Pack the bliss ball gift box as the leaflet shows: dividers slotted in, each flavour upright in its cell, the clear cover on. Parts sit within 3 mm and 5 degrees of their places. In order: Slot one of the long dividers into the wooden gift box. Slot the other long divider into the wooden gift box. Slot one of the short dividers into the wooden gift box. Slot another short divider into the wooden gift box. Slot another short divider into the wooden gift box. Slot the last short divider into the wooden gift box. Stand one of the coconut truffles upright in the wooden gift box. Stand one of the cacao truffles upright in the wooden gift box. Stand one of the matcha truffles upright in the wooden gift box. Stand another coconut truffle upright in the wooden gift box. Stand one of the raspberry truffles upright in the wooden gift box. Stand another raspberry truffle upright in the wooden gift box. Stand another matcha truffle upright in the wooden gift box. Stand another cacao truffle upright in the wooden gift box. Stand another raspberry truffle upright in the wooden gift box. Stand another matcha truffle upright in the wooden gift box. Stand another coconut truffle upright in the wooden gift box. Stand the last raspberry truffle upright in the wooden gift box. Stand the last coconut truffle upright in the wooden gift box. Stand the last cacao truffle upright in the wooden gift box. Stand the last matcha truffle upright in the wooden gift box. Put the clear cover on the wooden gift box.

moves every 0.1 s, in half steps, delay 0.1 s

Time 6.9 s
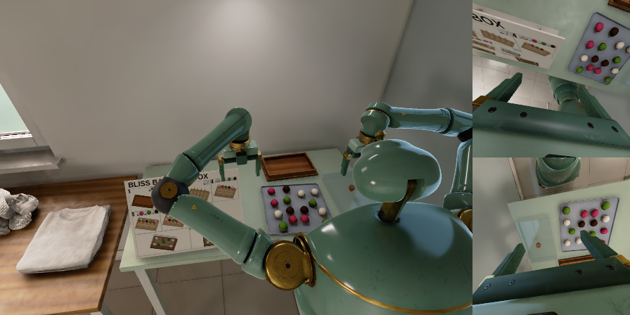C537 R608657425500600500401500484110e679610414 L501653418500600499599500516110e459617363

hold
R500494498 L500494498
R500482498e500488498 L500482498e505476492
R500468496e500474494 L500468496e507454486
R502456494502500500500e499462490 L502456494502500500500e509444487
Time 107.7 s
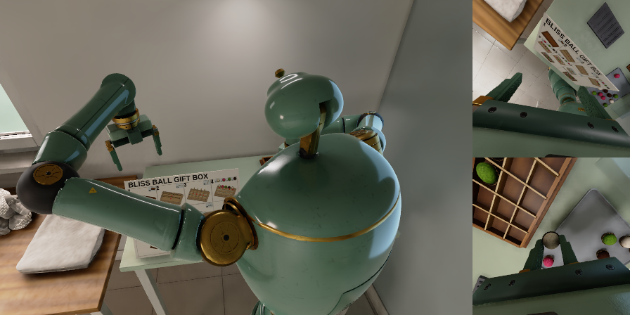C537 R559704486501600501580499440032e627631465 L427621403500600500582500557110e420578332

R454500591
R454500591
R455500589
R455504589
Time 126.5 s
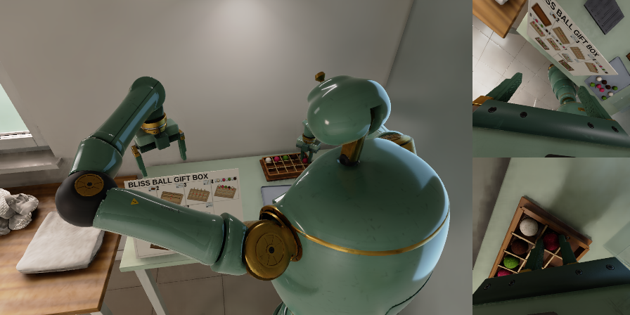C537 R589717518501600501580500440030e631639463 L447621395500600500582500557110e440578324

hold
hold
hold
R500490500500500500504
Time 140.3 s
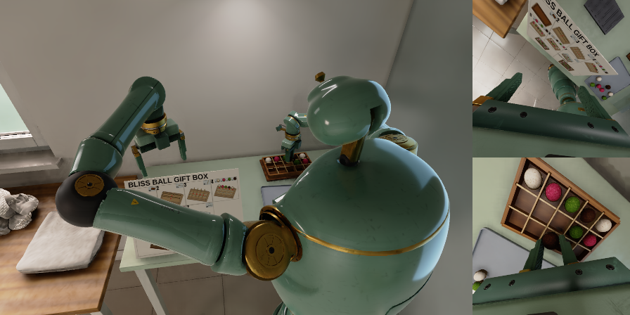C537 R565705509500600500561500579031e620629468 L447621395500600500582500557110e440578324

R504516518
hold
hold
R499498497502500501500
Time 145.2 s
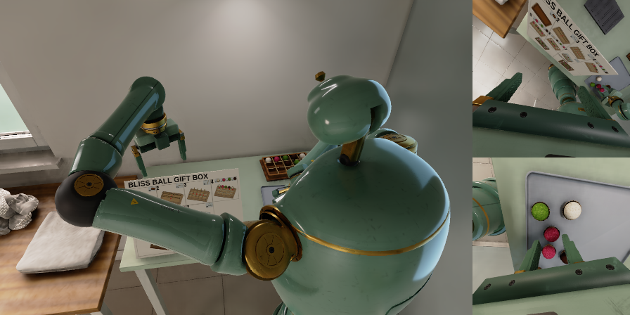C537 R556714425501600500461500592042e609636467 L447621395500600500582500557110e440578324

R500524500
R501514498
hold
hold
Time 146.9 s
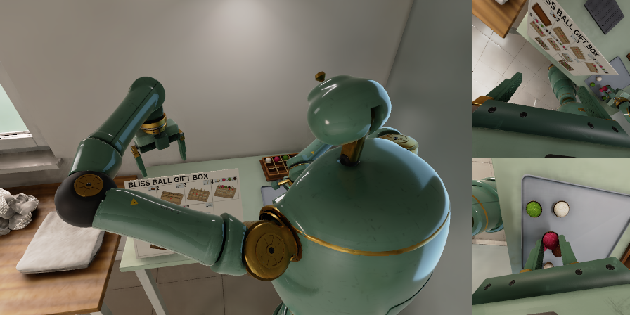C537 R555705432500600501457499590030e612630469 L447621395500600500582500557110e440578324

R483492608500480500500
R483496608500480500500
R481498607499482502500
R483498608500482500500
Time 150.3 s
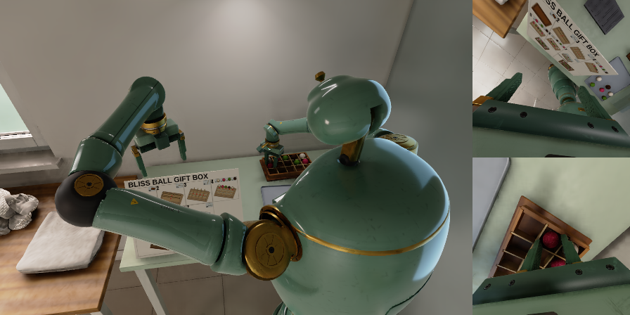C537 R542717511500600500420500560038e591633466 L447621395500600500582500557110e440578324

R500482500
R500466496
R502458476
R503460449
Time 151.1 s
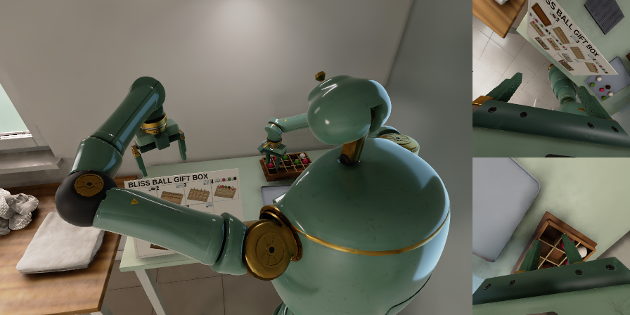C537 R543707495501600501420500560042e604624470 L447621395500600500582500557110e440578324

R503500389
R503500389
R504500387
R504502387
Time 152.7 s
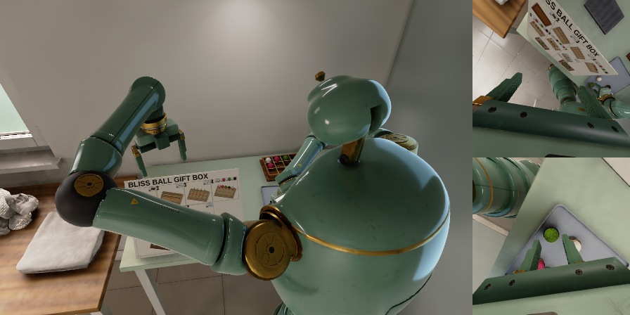C537 R544713417500600500420500560042e592634466 L447621395500600500582500557110e440578324

R501502498
R502516501
R503530502
R503532502
R502526501
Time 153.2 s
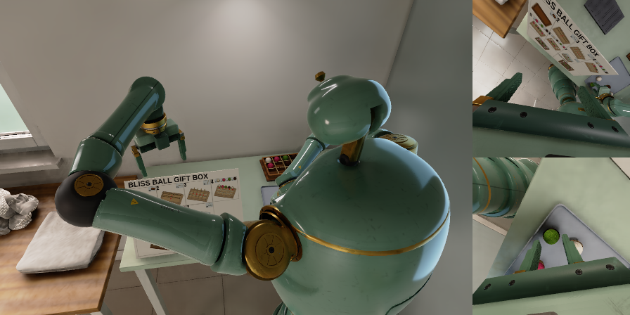C537 R545716417501600500420501560042e592636465 L447621395500600500582500557110e440578324

R503514499
hold
hold
R500500500500500500486
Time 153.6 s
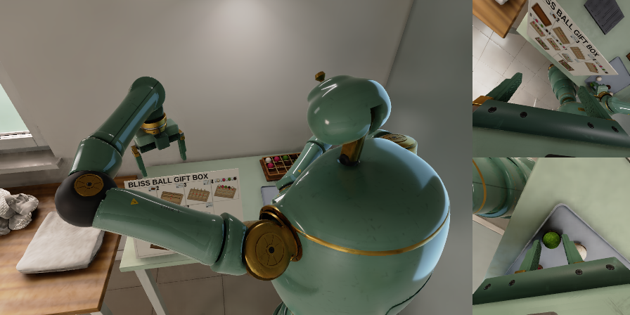C537 R545720417500600500420500560042e593638465 L447621395500600500582500557110e440578324

hold
hold
hold
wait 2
R500482500
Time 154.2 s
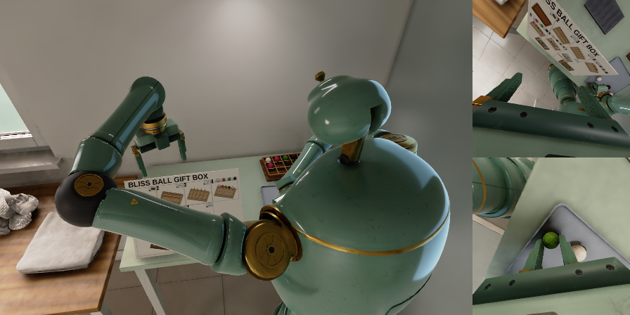C537 R545720417501600500420501560031e592638465 L447621395500600500582500557110e440578324

R500464500
R500446500
R502436505
R505444540
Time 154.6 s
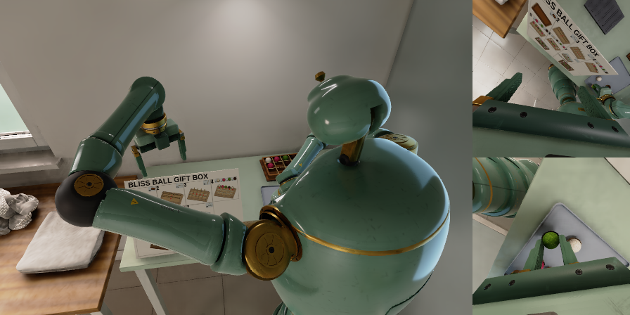C537 R545711418500600500420500560031e593634466 L447621395500600500582500557110e440578324

R509462578
R509480599
R510492604
R510498604
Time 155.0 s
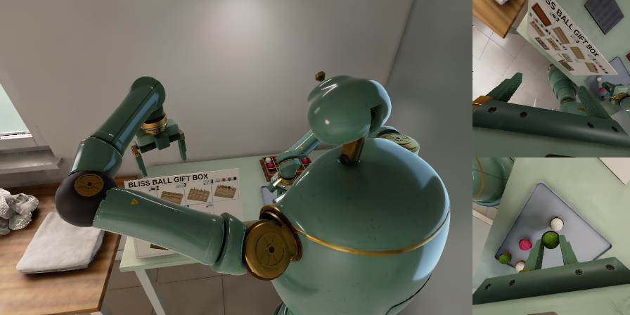C537 R546704435501600500420501560031e603625470 L447621395500600500582500557110e440578324

R511498603
R511498603
R510498604
R510500604
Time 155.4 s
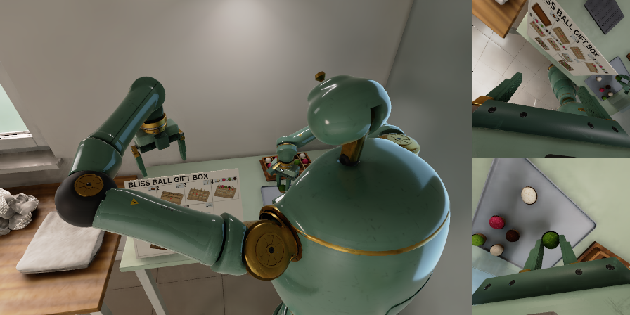C537 R549704458501600500420501560031e613621470 L447621395500600500582500557110e440578324

R510500604
R510498604
R510498604502500501500
R510498604
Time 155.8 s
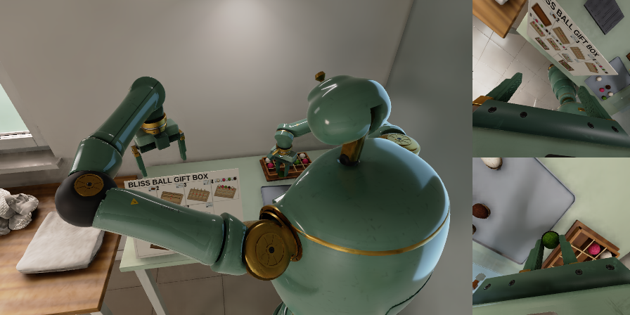C537 R551704481501600500420501560031e616620470 L447621395500600500582500557110e440578324

R509498602
R509502602
R508510596502502501500
R506520570
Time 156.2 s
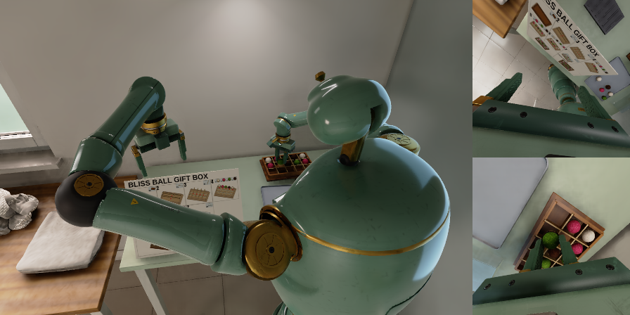C537 R553705504501600499420501560031e611621470 L447621395500600500582500557110e440578324

R504524541
R501516519
R500506504
hold
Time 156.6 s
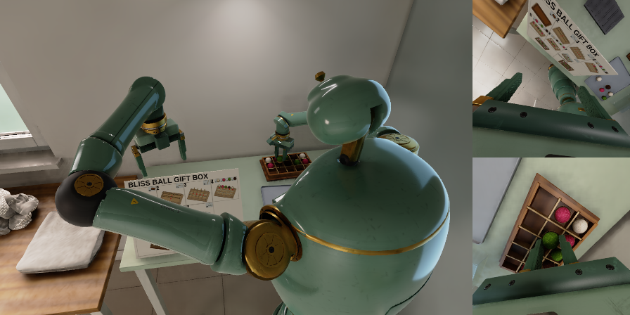C537 R554709513501600500420501560031e604625470 L447621395500600500582500557110e440578324

hold
R500512500
R498526499
R498532499
R498530499
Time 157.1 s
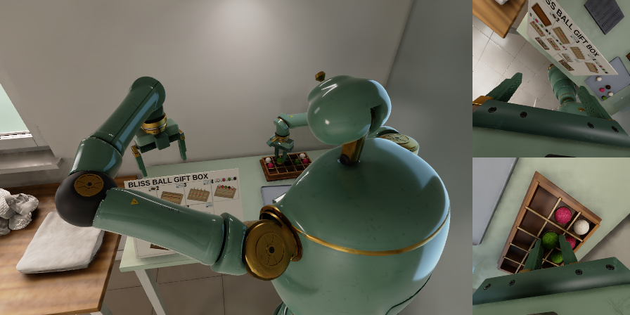C537 R554712513501600500420501560031e603627469 L447621395500600500582500557110e440578324

R500522500502500501500
R501516498
hold
hold
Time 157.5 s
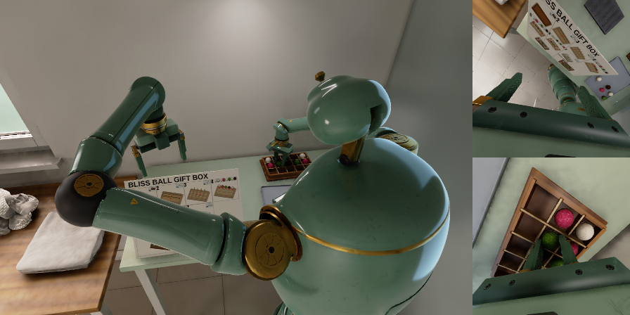C537 R554717513500600500420500560031e602631468 L447621395500600500582500557110e440578324

hold
R502500501500500500510
R502500501500500500507
hold
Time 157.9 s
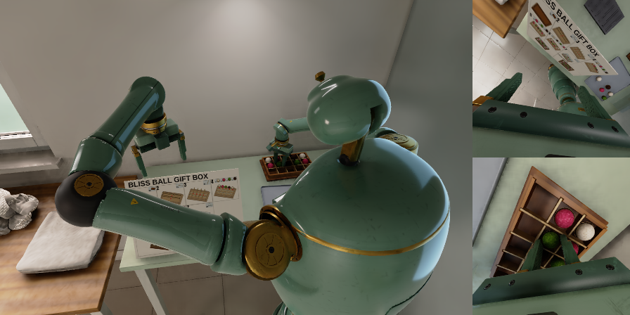C537 R554717513500600501420500560039e602631468 L447621395500600500582500557110e440578324

hold
R499490497
R499474497
R500454500499500502500
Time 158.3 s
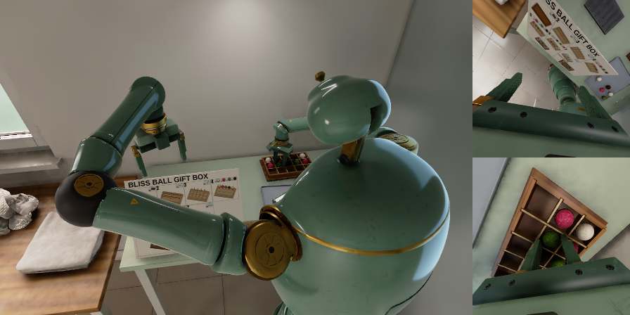C537 R554716513500600501420500560038e602630468 L447621395500600500582500557110e440578324

R502436501
R501430498
R501436498
R501456498
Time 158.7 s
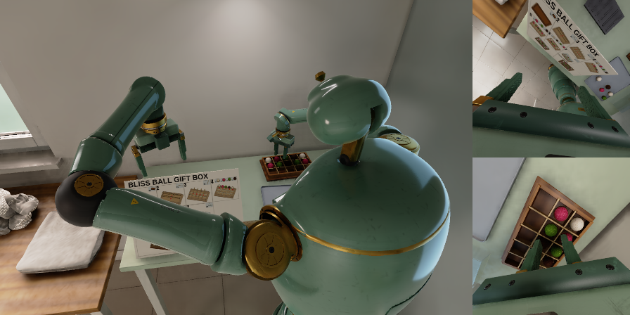C537 R554702513499600500420499560038e606623470 L447621395500600500582500557110e440578324

R500480500
R500496500
hold
hold
B501502498
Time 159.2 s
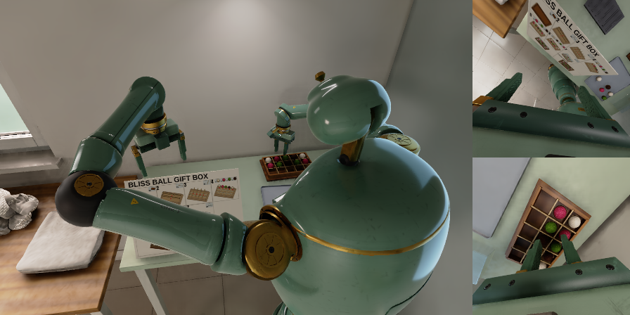C537 R554699513500600500420500560038e607619470 L447621395500600500582500557110e440578324

B504507492
B508514483
B512521474
B515528466
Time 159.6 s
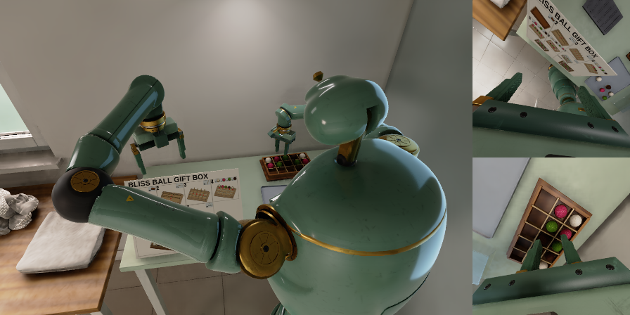C537 R555698513499600500422500562038e607619469 L445621398500600500584500555110e436578327

B519534459
B522539453
B524543449
B526545446
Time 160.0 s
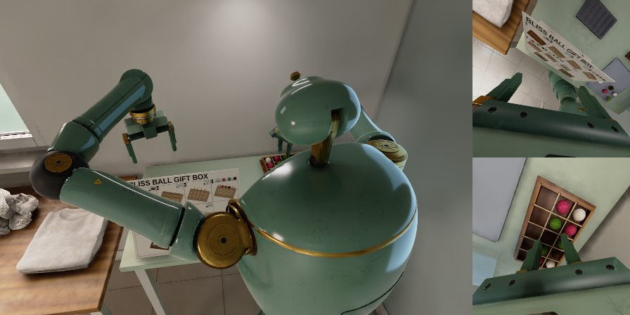C537 R558698511500600500430500572038e605619461 L435621411500600500590500544110e417578342

B528546443
B528547443
B526546445
B525543448
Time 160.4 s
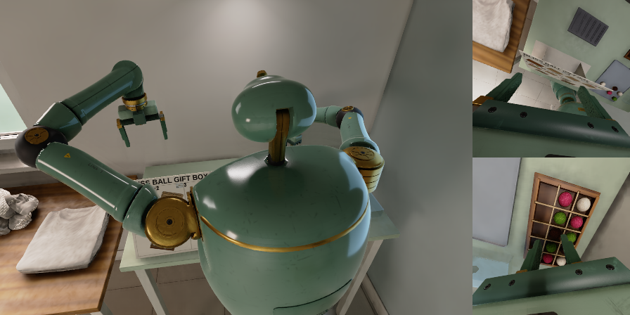C537 R563699509500600500443500582038e600619452 L424621432500600500596500528110e395578366

B523539453
B520535458
B516529465
B512522473
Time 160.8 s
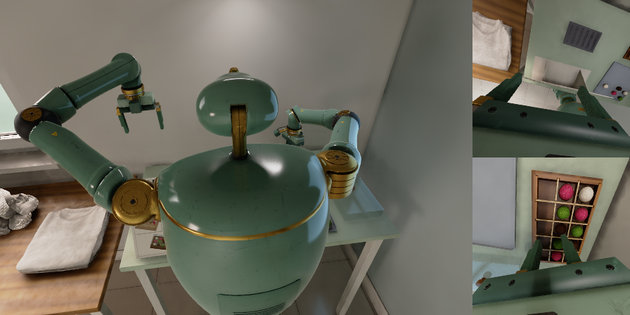C537 R566699507500600500456500590038e595619445 L417621450500600499599500514110e379578390

B508516482
B504508490
hold
hold
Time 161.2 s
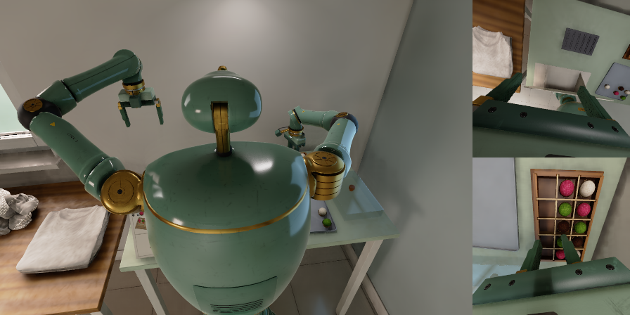C537 R567698505500600500462500592038e592619442 L416621458500600499600500508110e374578400

hold
hold
hold
hold
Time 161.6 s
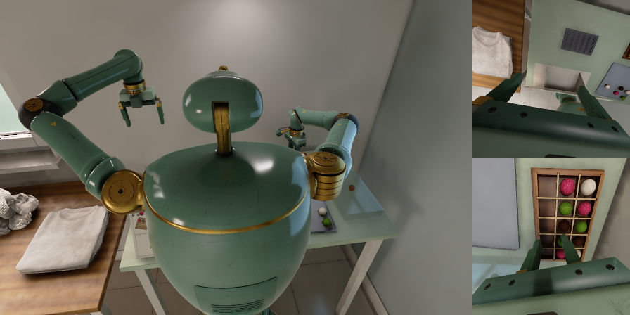C537 R568699505500600500462500592038e592619442 L416621458500600500600500508110e374578400

hold
R508500478500500500504
R513502454
R523504430
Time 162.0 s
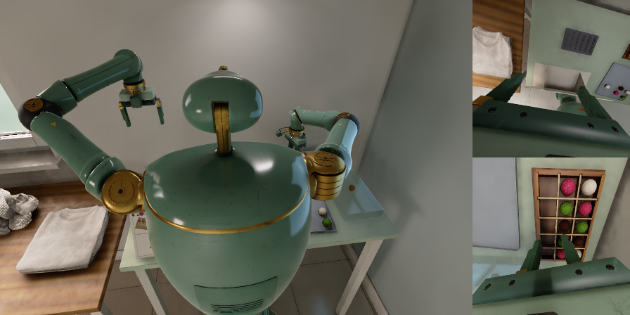C537 R568699504500600500462500592042e594619440 L416621458500600500600500508110e374578400

R529506412
R530508401498500500500
R530508401
R530508401
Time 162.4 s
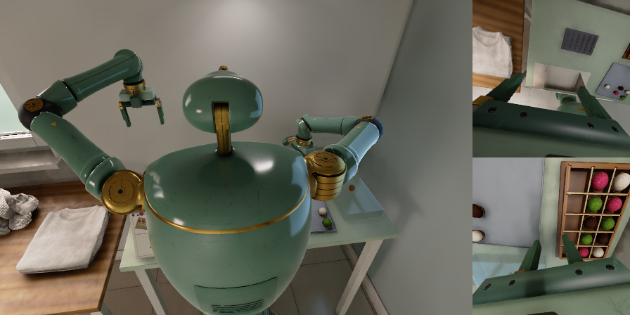C537 R574700486500600501461499592042e609617429 L416621458500600500600500508110e374578400

R530508399
R530508399498498500500
R530508399
R530508399
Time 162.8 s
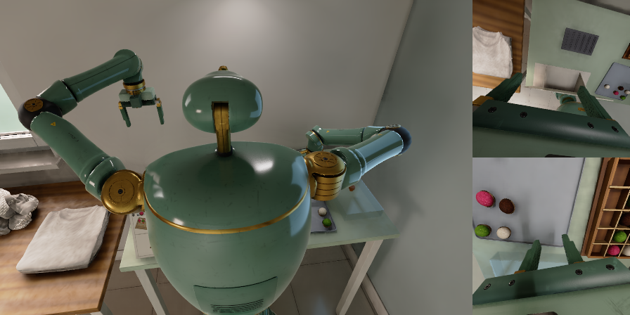C537 R580701464500600501461499592042e622617413 L416621458500600500600500508110e374578400

R530512401
R530520403
R529526414
R519532440
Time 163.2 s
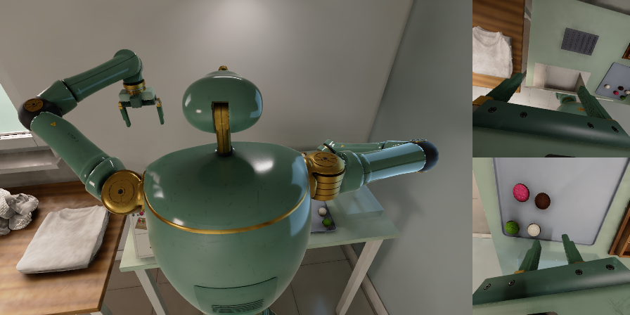C537 R587704443500600501461499592042e630618394 L416621458500600500600500508110e374578400

R509534466
R504522486
hold
hold
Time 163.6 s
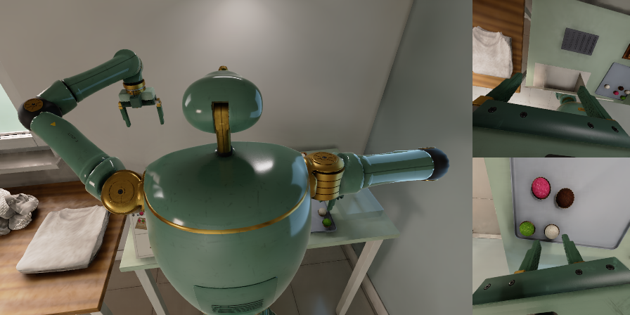C537 R589710434500600500461500592042e631618388 L416621458500600500600500508110e374578400

hold
R498522500
R496544502
R496544502
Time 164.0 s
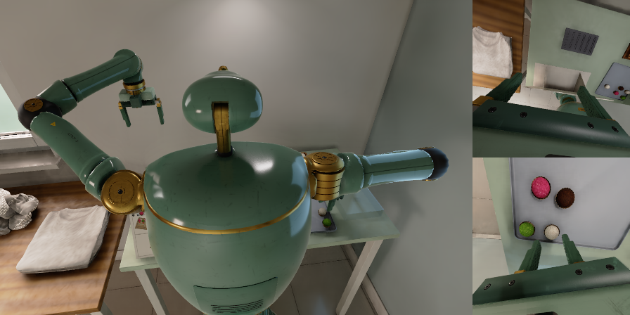C537 R589712434500600500461500592042e631619389 L416621458500600500600500508110e374578400

R498534500
R500518498
hold
hold
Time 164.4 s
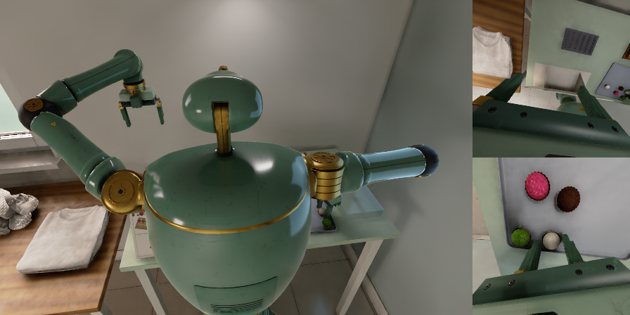C537 R589720434500600500461500592042e629621394 L416621458500600500600500508110e374578400

R500498500500500498486
hold
hold
hold
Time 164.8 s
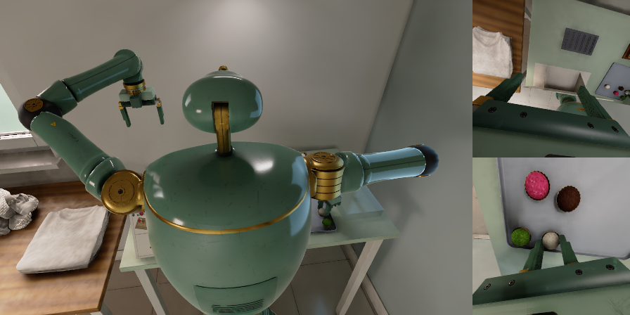C537 R589720434501600500461500592032e629621394 L416621458500600500600500508110e374578400

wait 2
R500484500
R500466500
R500448498500500502500
R498438502
